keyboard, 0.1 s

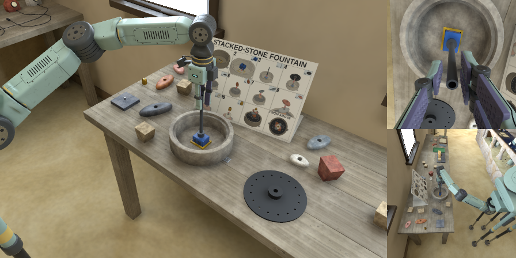R 24 587 801, 0 100 0, 51 0 86, 24. Base. Camera 785, 0 66 75, 100 0 0

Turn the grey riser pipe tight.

> x24
